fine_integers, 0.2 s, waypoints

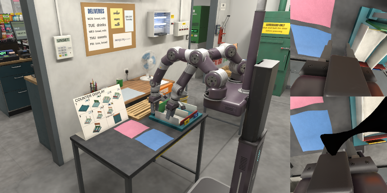R 367 186 135, 24 0 -97, 0 -100 0, 40. L 504 185 138, 1 0 -100, 0 -100 0, 40. Base. Camera -384 1318 832, 61 -70 -37, -76 -65 -1
36709,18611,13482,-31177,42,-3818,4041,50433,18543,13752,31408,52,102,3997,0,0,0

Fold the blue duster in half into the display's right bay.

36783,18314,13516,-31146,48,-3803,4041,50503,18243,13772,31439,53,90,3997,-534,1505,-2
